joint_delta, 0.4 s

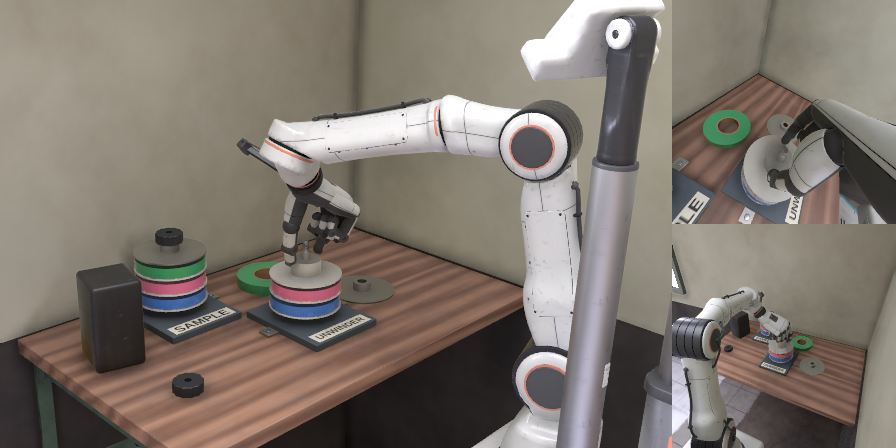R joints -17 4 101 -67 90 92, 604 12 145, 24 1 -97, 8 -100 1, 36, tips 22 27 177, 21 105 178, 9 64 89, -14 60 80, -31 59 72. Torso joints 320. Base. Camera -502 1082 757, 65 -68 -34, -71 -70 2

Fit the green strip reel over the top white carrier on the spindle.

R500496483495521477514t500490500i500511500m500497513r500498511l501498506
